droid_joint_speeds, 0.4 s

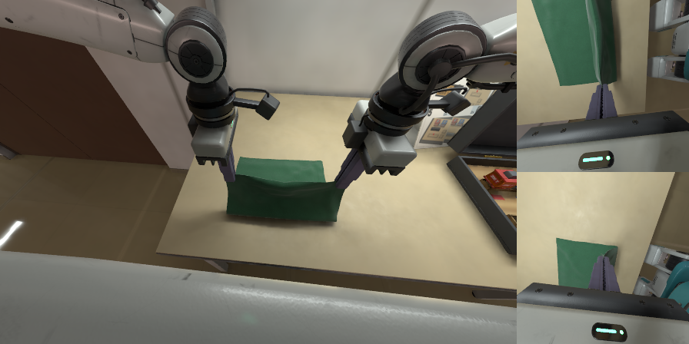R joints 122 42 -115 120 -71 77 -21, 373 -164 931, 0 0 -100, -100 -3 0, 2. L joints 122 29 -114 117 113 -72 -10, 366 98 931, 0 0 -100, -100 -3 0, 2. Torso joints 308. Base. Head 6 54. Camera 142 7 1267, 58 6 -81, 10 -100 0

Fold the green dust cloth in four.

[-0.23, -0.16, -0.05, -0.45, -0.09, -0.06, -0.27, 0.99, -0.19, -0.12, -0.10, -0.44, -0.07, 0.03, -0.31, 1.00, 0.001, 0.000, 0.000, 0.000, 0.00, 0.00]
